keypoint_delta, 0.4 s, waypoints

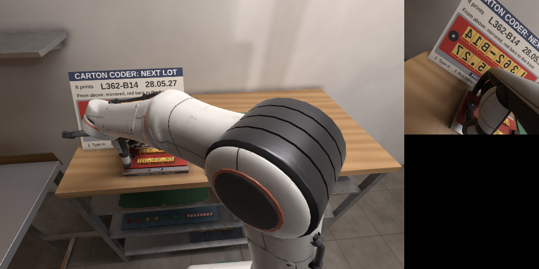R -262 556 484, 0 100 -5, -7 5 100, 26, tips 20 31 156, 24 95 157, 9 62 105, -14 57 94, -30 56 84. Base. Camera 593, 0 68 73, 100 0 0

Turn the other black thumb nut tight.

R511499473499501509500500493t504509498i500500500m500500500r500500500l500500500 B500500500
